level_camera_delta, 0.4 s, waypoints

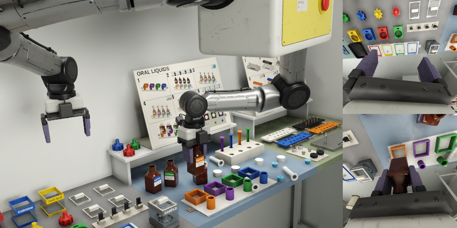R 50 476 1142, 0 100 1, 81 0 59, 42. L -299 327 985, 0 100 0, 93 0 37, 94. Base. Camera 1486, -1 28 96, 100 5 0

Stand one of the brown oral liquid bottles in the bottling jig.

R501563494499496500490 L500500500
